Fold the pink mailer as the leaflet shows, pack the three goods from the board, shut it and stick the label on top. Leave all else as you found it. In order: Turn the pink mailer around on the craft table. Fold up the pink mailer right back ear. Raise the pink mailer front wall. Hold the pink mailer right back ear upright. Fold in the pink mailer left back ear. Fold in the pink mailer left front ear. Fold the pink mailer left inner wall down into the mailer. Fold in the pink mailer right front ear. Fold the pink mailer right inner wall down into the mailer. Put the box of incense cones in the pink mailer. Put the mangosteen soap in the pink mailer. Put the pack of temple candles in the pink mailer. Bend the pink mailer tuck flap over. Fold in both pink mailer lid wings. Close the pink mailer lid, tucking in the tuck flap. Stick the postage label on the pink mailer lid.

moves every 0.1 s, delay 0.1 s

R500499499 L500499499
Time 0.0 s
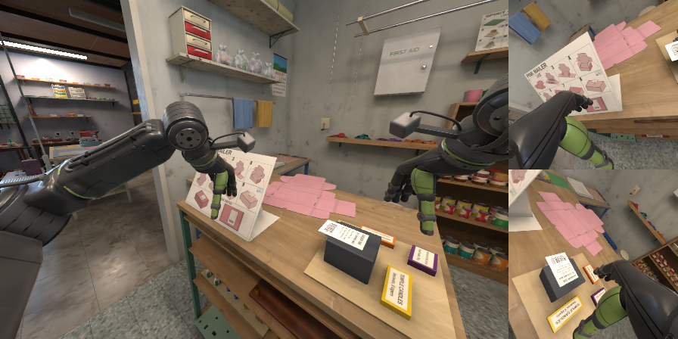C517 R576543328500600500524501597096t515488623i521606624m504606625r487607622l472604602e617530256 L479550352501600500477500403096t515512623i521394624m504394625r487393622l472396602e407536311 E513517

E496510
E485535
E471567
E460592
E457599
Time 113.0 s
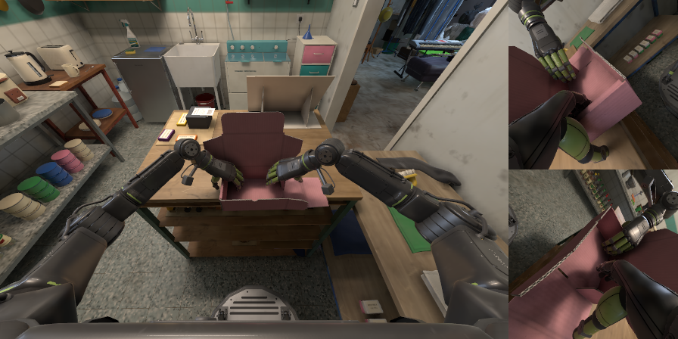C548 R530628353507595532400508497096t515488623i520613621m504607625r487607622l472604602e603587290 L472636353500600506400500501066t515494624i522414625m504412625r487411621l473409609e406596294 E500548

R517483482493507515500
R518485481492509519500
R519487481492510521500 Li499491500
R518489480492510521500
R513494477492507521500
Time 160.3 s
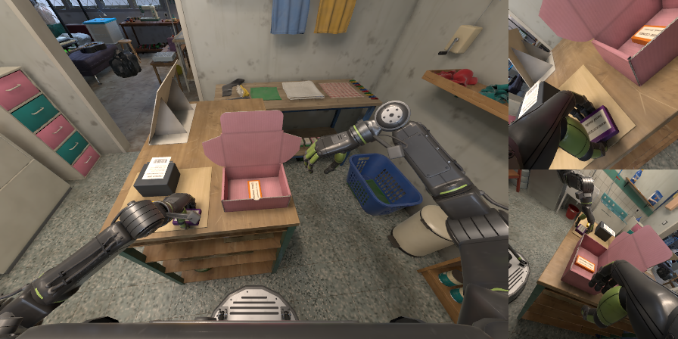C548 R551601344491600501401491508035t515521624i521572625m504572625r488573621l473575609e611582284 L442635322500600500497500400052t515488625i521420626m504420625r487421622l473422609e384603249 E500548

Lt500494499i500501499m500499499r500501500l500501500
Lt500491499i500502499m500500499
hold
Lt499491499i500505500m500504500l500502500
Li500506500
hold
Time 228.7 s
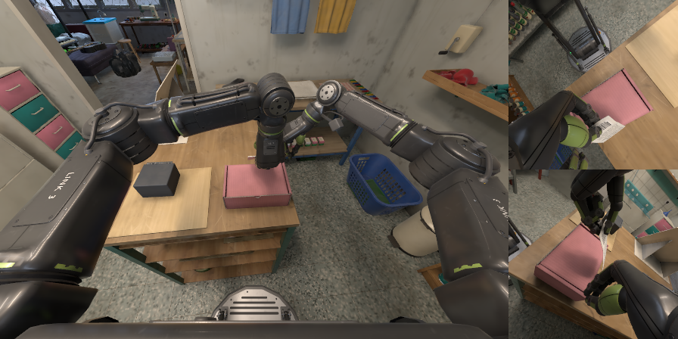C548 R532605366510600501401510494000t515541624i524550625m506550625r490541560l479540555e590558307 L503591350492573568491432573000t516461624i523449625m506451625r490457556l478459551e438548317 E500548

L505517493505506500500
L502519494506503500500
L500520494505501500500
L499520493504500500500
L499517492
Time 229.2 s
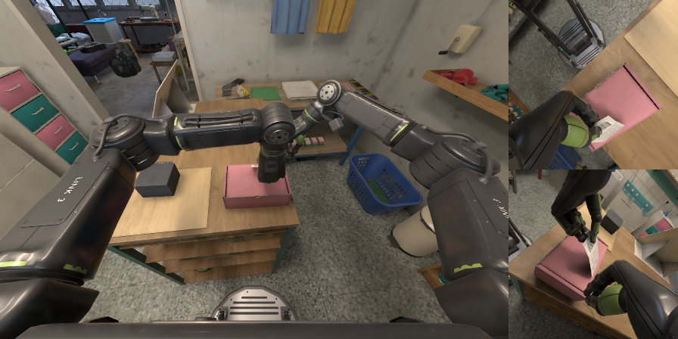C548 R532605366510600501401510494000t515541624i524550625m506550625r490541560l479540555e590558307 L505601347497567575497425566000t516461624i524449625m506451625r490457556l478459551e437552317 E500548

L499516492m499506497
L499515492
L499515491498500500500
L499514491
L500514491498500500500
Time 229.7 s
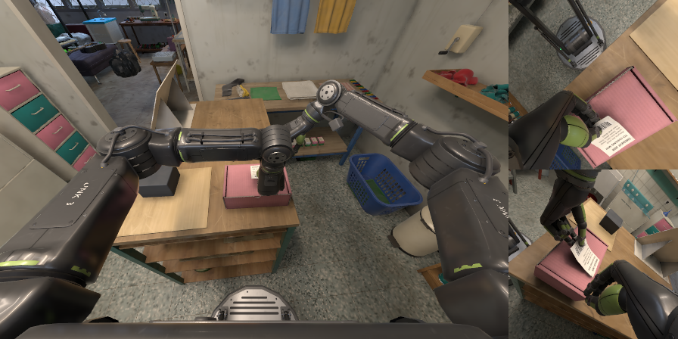C548 R532605366510600501401510494000t515541624i524550625m506550625r490541560l479540555e590558307 L505611343497567574497426567000t516461624i524449625m506451625r490457556l478459551e436558317 E500548

L500510493
hold
hold
R482503494502500500500
R464508489503501500500
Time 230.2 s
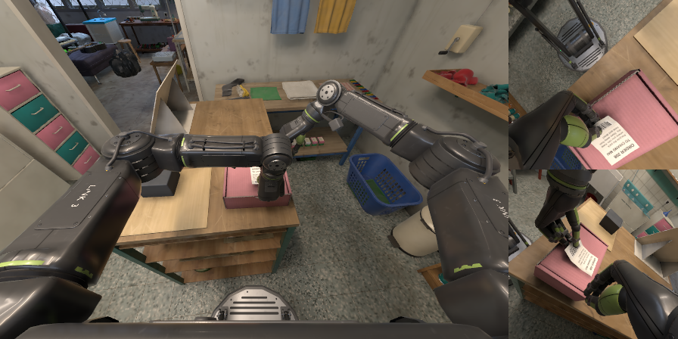C548 R532605366510600501401510494000t515541624i524550625m506550625r490541560l479540555e590558307 L505614341496568573497426568000t516461624i524449625m506451625r490457556l478459551e437561317 E500548

R457509487503501499500 L498499499
R458509488503500499500
R462510489503500500500e484504507
R468512490e486504505 Le500496501
R481515493502500501500e491507503 Lt501487495
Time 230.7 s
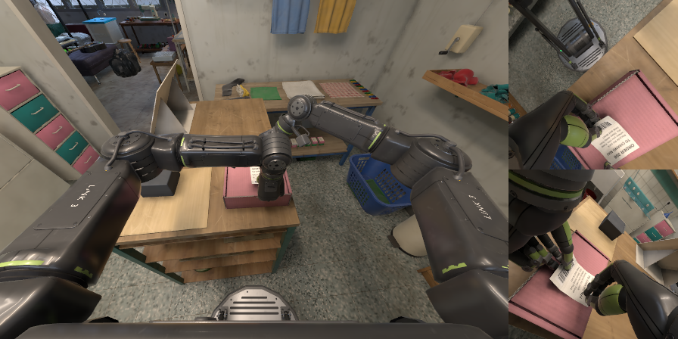C548 R512610361511599506401511495000t515541624i524550625m506550625r490541560l479540555e584560310 L505614341497568573497427568000t516461624i524449625m506451625r490457556l478459551e437560317 E500548

R492517496
R498515498
R499511499500500500500
R500505499
hold
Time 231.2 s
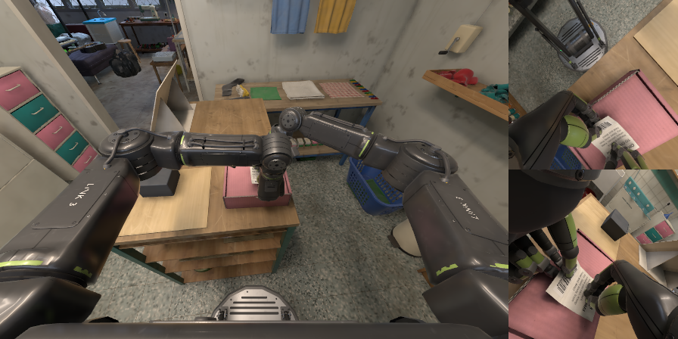C548 R506617359510599508401510496000t515541624i524548625m506550625r490541560l479540555e581564311 L505614341497568573497426568000t516461624i524449625m506450626r490457556l478459551e437559317 E500548

hold
L499499500t500494498i499503499m500504498
L499499501t501500500i500501500m500501500
Rt501506498i499499500 L499499502t500502500i500498500m500498500
Rt501511496i499496499m500495498l500500499 L499499502t500504500i500495500m500495500
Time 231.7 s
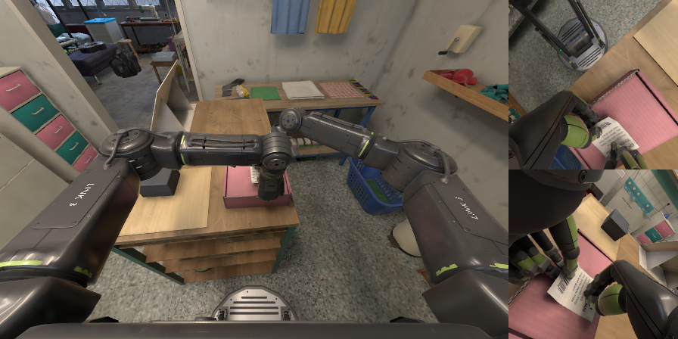C548 R506617359510599508401510496000t515541624i524548625m506550625r490541560l479540555e581564311 L505614342497568573497427568000t516462624i524449625m506450626r490457556l478459551e437559317 E500548

Rt502514495i498495498m500494497r500501498l500501498 L499499501t500509500i501489500m500486500r500501502l500501501
Rt502514495r500501497 L499499501t500508500i501487500m500485500r500500504l501502505
Rl501501498 Lt500504500i500490500m500486499r500501505l501501504
Rr500501498l500501498 Li499494500m500491500r500503505l501502504
Rr500501498 Lm500494500r500503504l500501504
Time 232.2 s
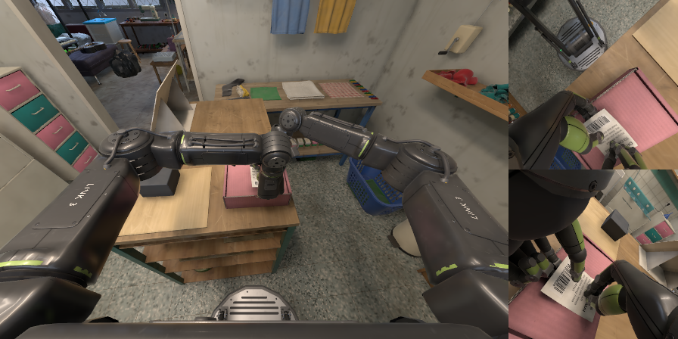C548 R506617359510599508401510495000t514542624i523548625m506549625r490542558l478541553e581564311 L505614343497568574497426568020t515470624i524435625m506436625r490458560l478460555e437559317 E500548

Li500501500m500496500r500502503l500501504
Rt502510497i499497499m499496498r500501498l500500499 Li500503500m501497501r500500502l500499503
Rt502513495i499496498m499494497 Li500504500r500500502l501500502
L500500497m501498501l501500501
Rt502512495m500495497 L500500494m501499501r500500502
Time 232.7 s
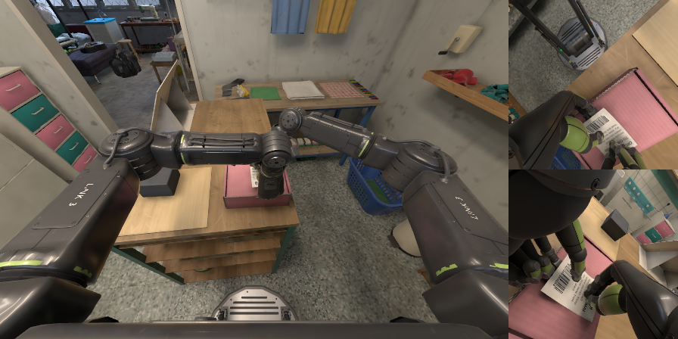C548 R506617359510599508401510496000t514542624i523548625m506549625r490543555l478542551e581564311 L505614343496568573496426568019t515470624i524437625m506435624r490460565l479461559e437559317 E500548

Rt502513495r500500501 L500499490i500501500
L500499486m500499502
L500499486
Rm499494497 L500498483
L498495480
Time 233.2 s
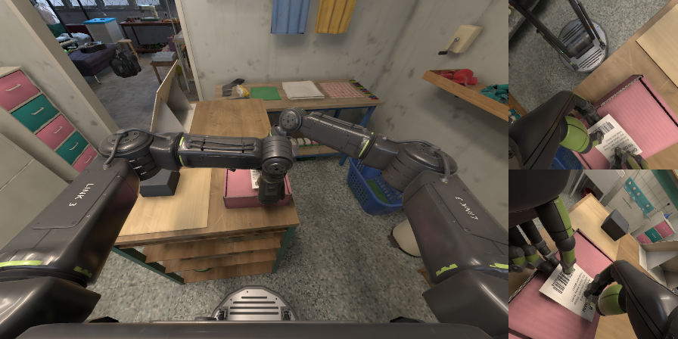C548 R506617359510599508401510496000t514542624i523548624m506549625r490543556l478542551e581564311 L505614338497568573497427568017t515470624i524438625m507437625r490460566l479461560e437559317 E500548

Rr500500499 L493488478m500501500
L487482478m500502499
L480479480498498499500
L474479483496494498500m500502499
Rt501505499i500499500m500498499r500501499l500501499 L468481490494488497500
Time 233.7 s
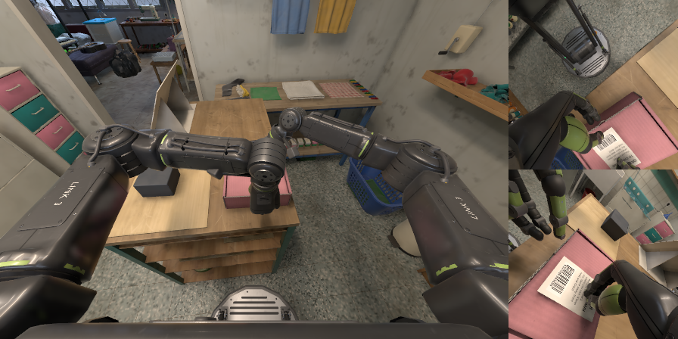C548 R506617359510599508401510496000t514543624i523548624m505549625r490543556l478542551e581564311 L498606326496569572494428569017t515470624i524438625m507436625r490460566l479461560e432556317 E500548

Rt501502499i500500501m501499499r500500501l501500501 L463483497491483497500
Rt501502499i500501501m500500499r500499503l501499502 L460484501489480496500
Rt501508497i500499499m500497498r500498504l501498503 L458485502489479496500
Rt502514495i499496498m499494497r500499502 L458486503489479496500
Rr500500499l500501500 L458486503488478496500
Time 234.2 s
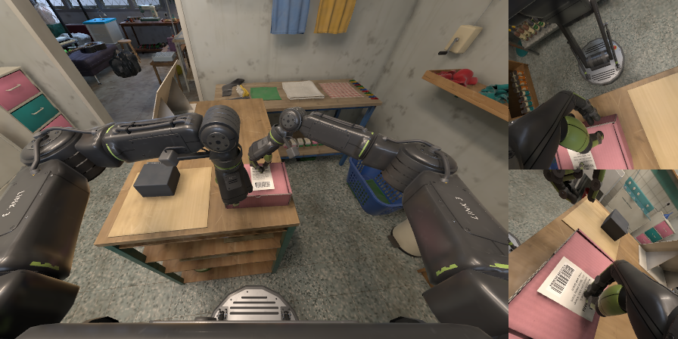C548 R506617359510599508401510496000t514541624i523547625m506550624r490542558l478541553e581564311 L477597324480582554465442574017t515470624i524438625m507437625r490460566l479461560e412555311 E500548

R502503499m500494497l500501499 L458486503488478496500
Rr500501498 L461487503489480496500
Rl500500499 L476492501494488497500
L493497500498496499500
hold
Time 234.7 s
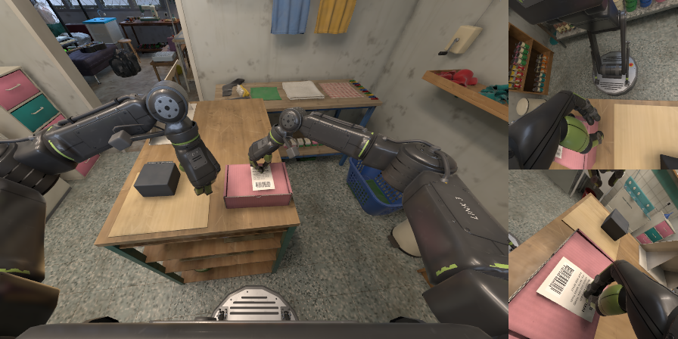C548 R506618360510599508401510496000t514542624i523547624m506549624r490543557l478541552e582564311 L459592325473591531438459567017t515470624i524438625m507437625r490460566l479461560e394555301 E500548

Rr499500499
hold
R502503499t502513495
L501499499
L502499500
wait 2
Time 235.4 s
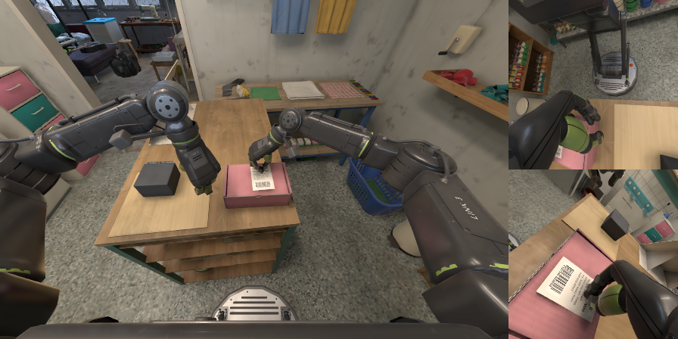C548 R506617360510599508401510496000t514542624i523547624m507549624r489543556l478541551e582564311 L459592325472591531439459567017t515470624i524438625m507437625r490460566l479461560e395555301 E500548

hold
R503503492
R504503485
R504503480
R504503480 L501499498
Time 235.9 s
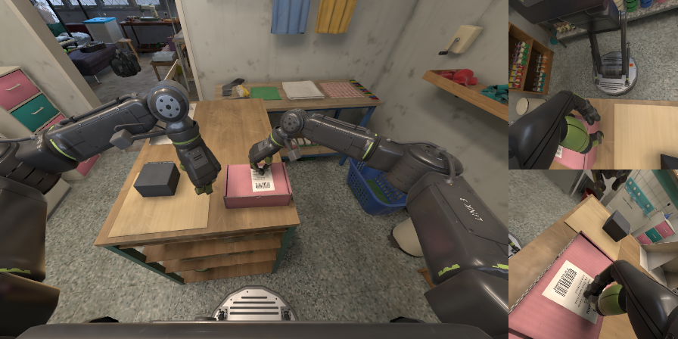C548 R506617356510599508401510496000t514542624i523547624m506549624r489543556l478541551e584564310 L459592325472591531439459567017t515470624i524438625m507437625r490460566l479461560e395555301 E500548

R503503480
R503503480
R503502481
R504502481
R503502481e508498496
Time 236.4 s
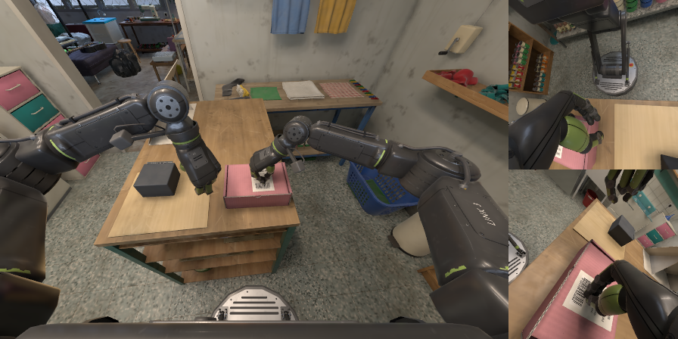C548 R507618346510599508401510496000t514542624i523547624m506549624r489543556l478541551e589565308 L459592325472591531439459567017t515470624i524438625m507437625r490460566l479461560e395555301 E500548

R503502483t502509497i499498499m499496498r500501499l500501499
R502501496t501502499i500502500m499500500
R501501510r500499501l501500501
R500501518r500498503l501499503
R499501520r500498504l501498503
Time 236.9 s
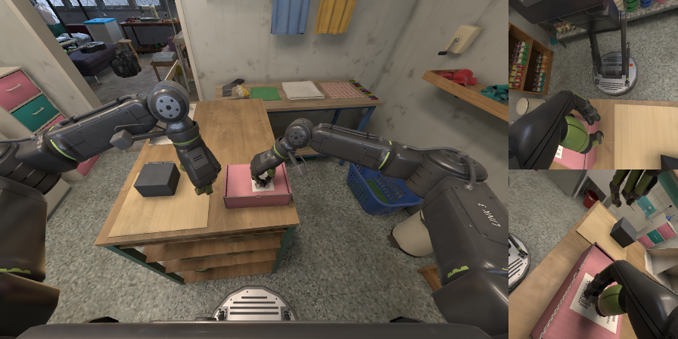C548 R508618345510599508401510496000t514541624i523549624m506550625r490543556l478542551e591564307 L459592325472591531439459567017t515470624i524438625m507437625r490460566l479461560e394555301 E500548

R499501519t501502499l501499503
R500500519r500500502
R500500519
R500500519i500501501
R500500519
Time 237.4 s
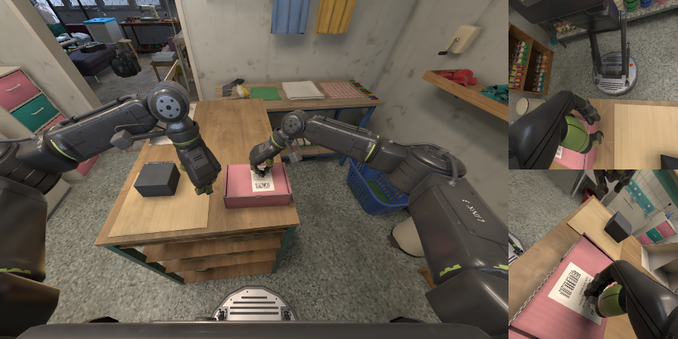C548 R507618356510599507401510495000t514541623i523549624m506550625r490542560l479541554e585565310 L459592325472591531439459567017t515470624i524438625m507437625r490460566l479461560e395555301 E500548

R500500518
R500501511
hold
Ri501501500
hold
R502499500 Lt500506500i500493500m500494500
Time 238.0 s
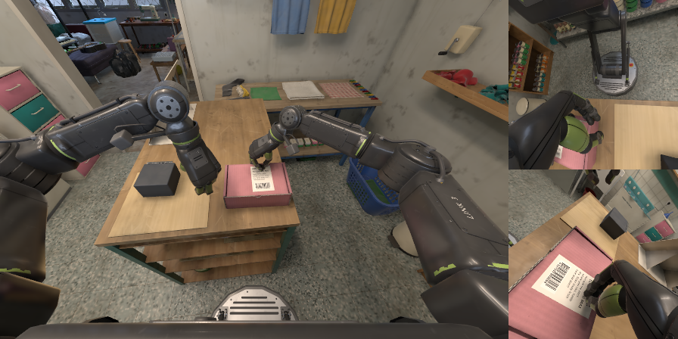C548 R506617362510599507401510496000t514541623i524549624m506550625r490542560l479541555e580565312 L459592325472591531439459567017t515470624i524438625m507437625r490460566l479461560e395555301 E500548

R502488499t501497500i501507501m501505500r500499501l500499501e501492501 Lt500512500i500487500m500487500
R504475498500501500500t501486501i501516502m501515501r500500502l500500502e504485501 Lm500488500
R510469494500503501500t500480501i501525502m501518501r500501503l500500502e513483497
R520471490499505502500t500482500i500518500m500518500r500501503l500500502e522489492
R533475485498509503500t500490500i499510499r500500502l500500502e535491484
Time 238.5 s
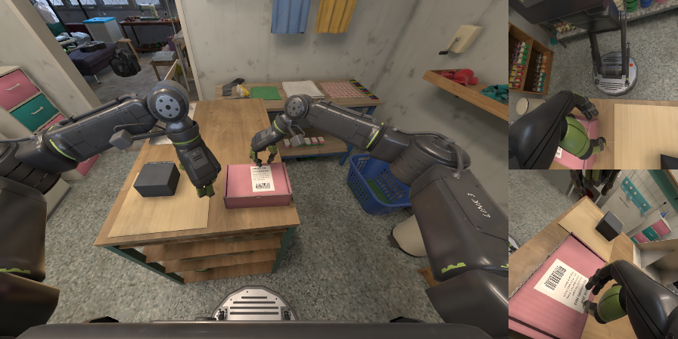C548 R510608360509599507400510499024t515527624i525568627m507565626r490542563l478540556e583559311 L459592325472591531439459567041t515481624i524425625m507425625r490460566l479461560e395555301 E500548

R542479481498512504500i499502499e543494477
R546480479498513504500r500499501
R547480479497513504500l501500501
R546480479497513504500t500501500i499499500r500499501
R542482480498512504500r500499501
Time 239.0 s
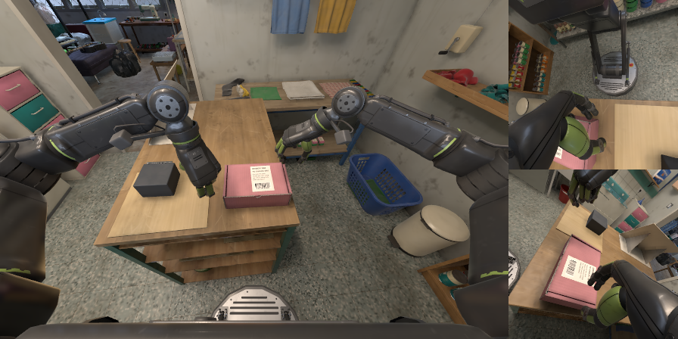C548 R532596350503600502402503521037t515520624i524573625m506573625r490541565l478540558e606556297 L459592325472591531439459567042t515482624i524425625m507425625r490460566l479461560e394555301 E500548

R525489487499507502500l500499501
R508496495499502500500
Rr500500501
R498499501
R499499500500500500500
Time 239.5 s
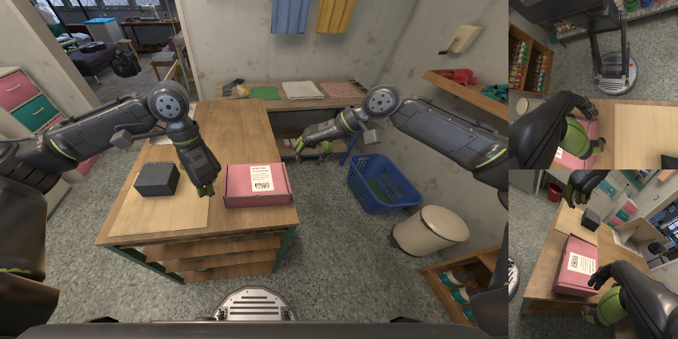C548 R541592346500600500405500530036t515521624i523572625m506573625r490540566l478539560e615555287 L459592325472591531439459567042t515482624i524425625m507425625r490460566l479461560e394555301 E500548

hold
hold
L499499497
R499499499 L499499498
hold
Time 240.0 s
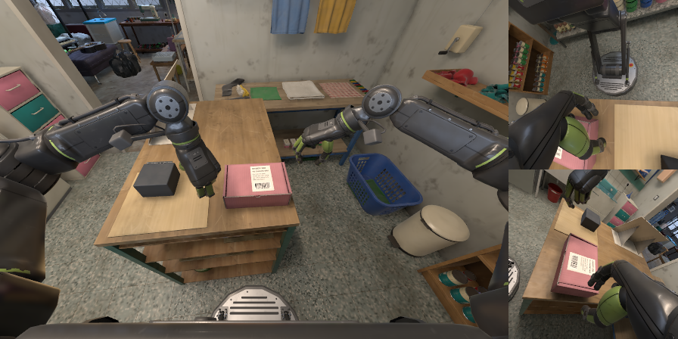C548 R541592346500600500405500530036t515521624i523572625m506573625r490540566l478539560e615555287 L459592325472591531439459567042t515482624i524425625m507425625r490460566l479461560e394555301 E500548

hold
hold
hold
hold
hold
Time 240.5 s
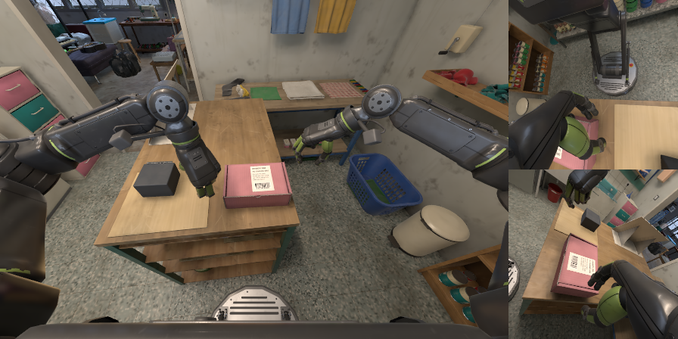C548 R541592346500600500405500530036t515521624i523572625m506573625r490540566l478539560e615555287 L459592325472591531439459567042t515482624i524425625m507425625r490460566l479461560e394555301 E500548

hold
hold
hold
hold
hold
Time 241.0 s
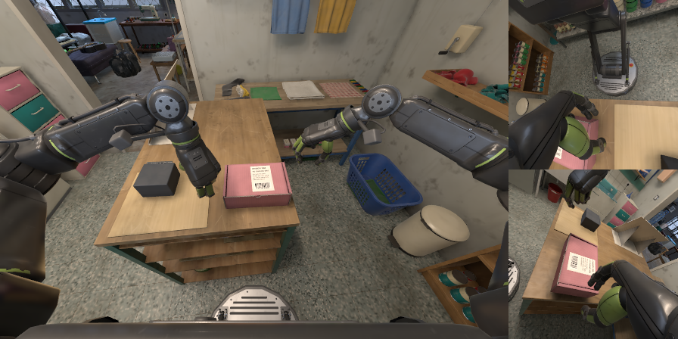C548 R541592346500600500405500530036t515521624i523572625m506573625r490540566l478539560e615555287 L459592325472591531439459567042t515482624i524425625m507425625r490460566l479461560e394555301 E500548

done
